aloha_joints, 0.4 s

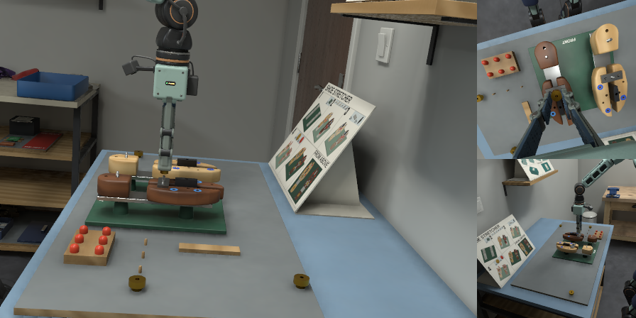R joints 44 43 44 105 -39 49 -162, 506 -92 945, 0 0 -100, -2 100 0, 24. Torso joints 413. Base. Camera 544 -1156 1229, 10 96 -25, 99 -7 10
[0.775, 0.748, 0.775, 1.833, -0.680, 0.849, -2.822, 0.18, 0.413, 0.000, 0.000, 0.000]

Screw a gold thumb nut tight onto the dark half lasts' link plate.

[0.761, 0.756, 0.759, 1.836, -0.692, 0.841, -2.802, 0.09, 0.413, 0.000, 0.000, 0.000]
